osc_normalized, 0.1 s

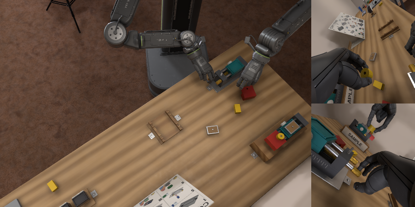R 477 19 860, 31 18 -93, 81 46 36, 24, tips 13 21 105, 23 58 105, 6 57 105, -8 34 55, -18 33 50. L 561 131 958, 11 -4 -99, -76 64 -11, 18, tips 13 -24 105, 20 -55 106, 5 -54 105, -8 -36 47, -18 -35 43. Base. Camera 1033 -269 1955, -39 4 -92, 10 99 0

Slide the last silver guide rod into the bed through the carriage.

[-0.007, 0.009, 0.003, 0.000, 0.000, 0.000, 0.78, 0.000, 0.000, 0.000, 0.000, 0.000, 0.000, 0.000, 0.000, 0.000, 0.000, 0.000, 0.000, 0.000, 0.000, 0.000, 0.000, 0.000, 0.000, 0.000, 0.000, 0.000, 0.94, 0.000, 0.000, 0.000, 0.000, 0.000, 0.000, 0.000, 0.000, 0.000, 0.000, 0.000, 0.000, 0.000, 0.000, 0.000, 0.000, 0.000, 0.000]
